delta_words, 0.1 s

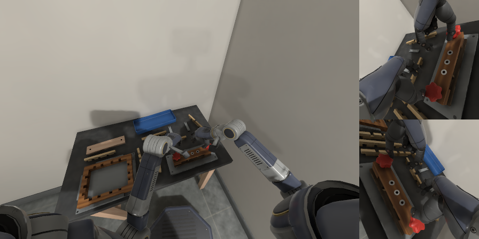R 110 574 340, 0 100 0, -78 0 63, 42, tips 17 24 123, 24 81 125, 6 81 125, -10 40 66, -22 39 60. L -21 573 310, 1 100 1, -39 1 -92, 42, tips 11 -24 123, 24 -81 126, 6 -82 125, -10 -40 67, -21 -39 59. Base. Camera 673, 0 74 67, 100 0 0

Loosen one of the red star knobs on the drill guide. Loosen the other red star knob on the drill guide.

R right 16 near 7 tipaway 0 open 11t504488501i500500500m500500500r500500500l500500499 L right 3 down 1 near 18 tipaway 0 open 15t498516501i500500500m500500500r500500500l500500500 B500500500
